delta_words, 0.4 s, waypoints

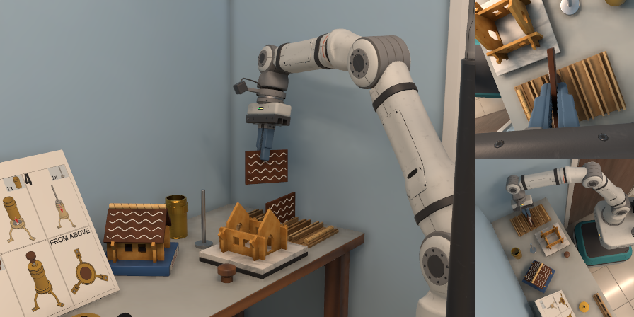R 57 373 1659, -14 95 -27, -59 14 79, 6. Camera 568, 0 22 97, 100 1 0

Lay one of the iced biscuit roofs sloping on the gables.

R left 15 up 32 near 65 tipnear 14 cw 25 tipright 2 open 1
